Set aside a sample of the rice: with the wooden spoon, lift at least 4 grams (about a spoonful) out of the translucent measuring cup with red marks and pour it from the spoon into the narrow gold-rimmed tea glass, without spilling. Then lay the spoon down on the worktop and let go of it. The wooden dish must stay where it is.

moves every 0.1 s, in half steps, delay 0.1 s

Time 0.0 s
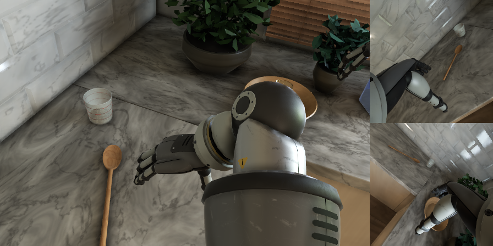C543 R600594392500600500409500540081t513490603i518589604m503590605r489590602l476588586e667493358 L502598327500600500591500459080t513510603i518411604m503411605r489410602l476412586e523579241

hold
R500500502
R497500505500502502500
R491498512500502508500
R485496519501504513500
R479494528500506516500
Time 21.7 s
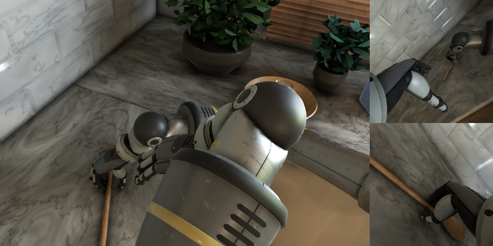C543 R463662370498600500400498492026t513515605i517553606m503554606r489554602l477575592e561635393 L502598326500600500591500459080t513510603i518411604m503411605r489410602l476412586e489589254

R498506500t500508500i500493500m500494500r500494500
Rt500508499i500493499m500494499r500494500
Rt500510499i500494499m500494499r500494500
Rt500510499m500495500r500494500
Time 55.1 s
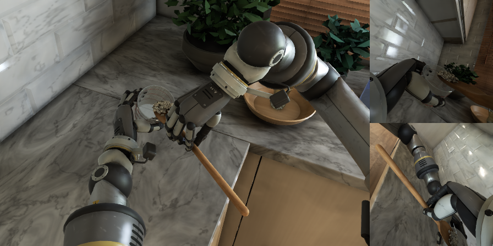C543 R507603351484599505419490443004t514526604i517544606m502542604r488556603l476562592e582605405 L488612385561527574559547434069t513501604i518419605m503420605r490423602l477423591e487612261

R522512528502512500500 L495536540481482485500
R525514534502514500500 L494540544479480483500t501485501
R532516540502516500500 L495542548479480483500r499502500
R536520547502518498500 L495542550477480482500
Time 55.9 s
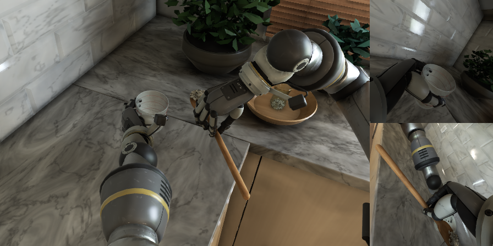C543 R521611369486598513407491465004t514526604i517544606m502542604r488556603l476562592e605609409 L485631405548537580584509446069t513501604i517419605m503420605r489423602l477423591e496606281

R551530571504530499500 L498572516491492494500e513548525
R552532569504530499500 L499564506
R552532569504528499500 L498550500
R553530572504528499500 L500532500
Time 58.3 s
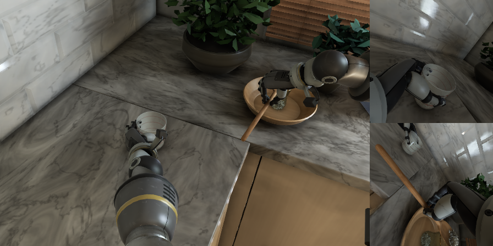C543 R563636426504596528410491542004t514526604i517544606m502542604r488556603l476562592e659608390 L485651409544540580587501451069t513501605i518419605m503420605r490423602l477423591e501618288

R502500502495500503500 Lt499493501i500505501m500501500r500501500
R503498505490500506500 Lt500501500i501500500m500499500r500499500
R505494507486500509500 Li500499500l500499500
R504490509483500511500 Lm500499500r500499500
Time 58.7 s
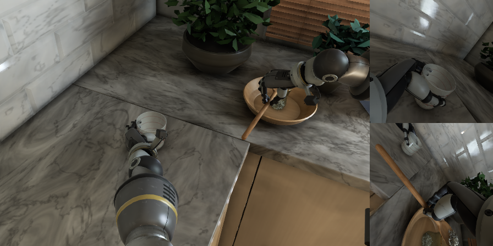C543 R564636426501597523410491542004t514526604i517544606m502542604r488556603l476562592e660608389 L485651409544540580587501451071t513503604i518418605m503420605r490422602l477423591e501619288

R505486507483500512500 Lt500501500i500499500m500499500r500499500l500498499
R505482507481500512500 Li500499500m500498500r500498500l500497499
R505482507481500512500 Lt500505499i500497500m500494500r500494500l500494497
R503482507481500512500 Lt500507499i500496500m500492500r500492500l500492496
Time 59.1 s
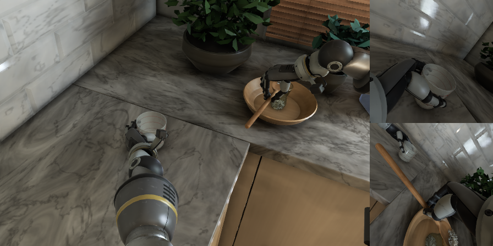C543 R564633427493599511411488544004t514526604i517544606m502542604r488556603l476562592e661608388 L485651409544540580587501451074t513504604i518417605m503419605r490421602l477422591e501619288

R505480505481500512500 Li500496500
R505480505483500512500 L498498498t499503499i500497499r500495500
R505482507483500512500 L493490486r500496500l499495497
R504484509481500512500 L486480472l499495497
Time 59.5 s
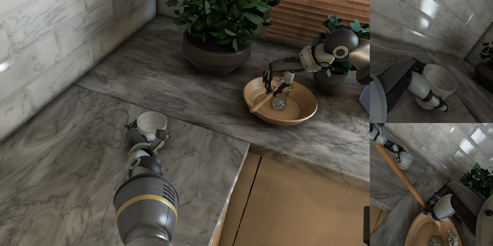C543 R565629428483599497412486545004t514526604i517544606m502542604r488556603l476562592e662609388 L485651409544540580587501451080t513511603i518413605m503411605r489413602l478417588e500619287

R506484510481500512500 L477470458e468488452
R508484510481500512500 L471462448e466476443
R508484512481500510500 L467450437e465456437
R508484512481500510500 L465440430e471438432
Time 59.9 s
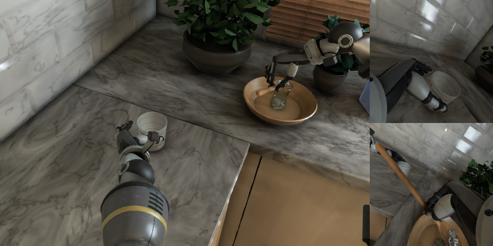C543 R566625430474595483413485548004t514526604i517544606m502542604r488556603l476562592e662610388 L480645401544540580587501451080t513510603i518415605m503411605r489410602l477415587e494615278

R508486512481500512500 L465436428e478424433
R509486514483500512500 L469434429e489412440
R509488514483500512500 L472440436
R509488512481500512500 L474446445
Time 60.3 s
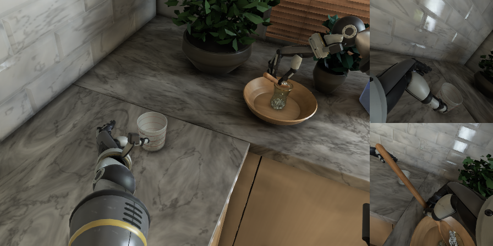C543 R568621433465588469415484550004t514526604i517544606m502542604r488556603l476562592e661612389 L471629384544540580587501451080t512510603i518415605m503411605r489410602l477415587e489595261

R509488514481500512500 L479456456
R509488516481500512500 L483466465
R507490514483500511500 L492482482
R508492510488500508500
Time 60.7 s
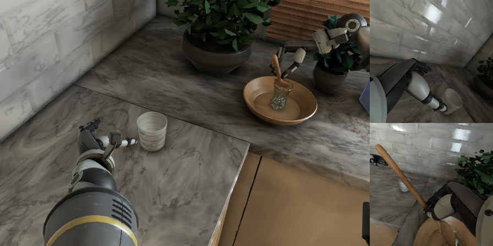C543 R569618435458580458416483552004t514526604i517544606m502542604r488556603l476562592e660613390 L467621375544540580587501451080t512510603i518415605m503411605r489410602l477415587e492583258

R505496507493500505500 L500502500
hold
hold
hold
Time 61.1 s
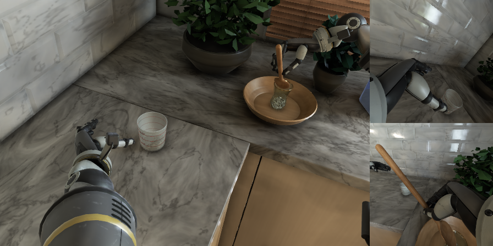C543 R570617436455575453417483553004t514526604i517544606m502542604r488556603l476562592e659613391 L467620374544540580587501451080t512510603i518414605m503411605r489410602l477414587e493581257

hold
hold
hold
hold
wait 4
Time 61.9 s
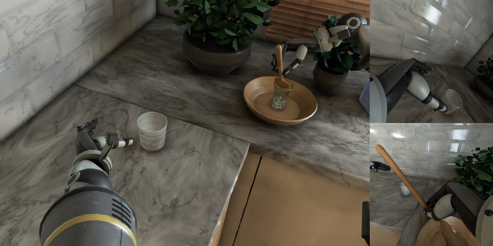C543 R570617436455575453417483553004t514526604i517544606m502542604r488556603l476562592e659613391 L467620374544540580587501451080t512510603i518413605m503411605r489410602l477413586e493581258

hold
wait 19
R494484488507502497500e500504500
R487470476515504495500
R477466468522504493500
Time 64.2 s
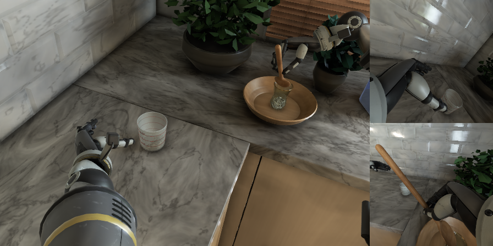C543 R569614434455579458417482553004t514526604i517544606m502542604r488556603l476562592e660613390 L467620374544540580587501451080t512510603i518413605m503411605r489410602l477413586e493581258

R465472465525504489500
R447490463524504485500
R431512462523502479500
R421528461524502477500
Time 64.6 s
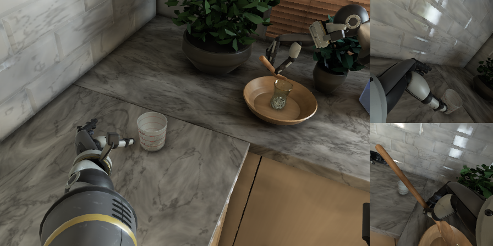C543 R558612427465590474416482552004t514526604i517544606m502542604r488556603l476562592e656610393 L467620374544540580587501451080t512510603i518413605m503411605r489410602l477413586e493581258

R416536464522502474500
R416540464522502474500
R416544464522502474500
R416544464523502472500
